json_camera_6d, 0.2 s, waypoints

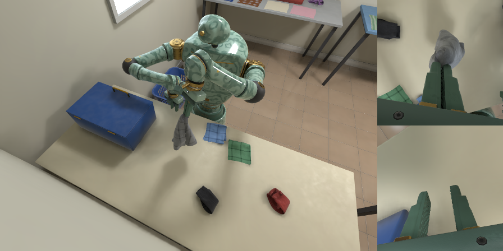R -89 -110 1088, -2 56 82, 77 54 -35, 28. L -8 -52 717, -21 75 63, -56 -62 55, 2. Base. Camera 960, 1 -56 -83
{"right": {"position": [-0.089, -0.110, 1.088], "rotation": [0.641, -0.626, 0.444, 0.767, 0.537, -0.350], "gripper": 0.028}, "left": {"position": [-0.008, -0.052, 0.717], "rotation": [-0.801, 0.241, -0.548, -0.561, -0.620, 0.548], "gripper": 0.002}, "base": [0.000, 0.000, 0.000]}

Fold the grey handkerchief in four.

{"right": {"position": [-0.089, -0.114, 1.076], "rotation": [0.598, -0.623, 0.504, 0.800, 0.493, -0.341], "gripper": 0.060}, "left": {"position": [-0.002, -0.052, 0.710], "rotation": [-0.792, 0.229, -0.567, -0.570, -0.610, 0.550], "gripper": 0.000}, "base": [0.000, 0.000, 0.000]}
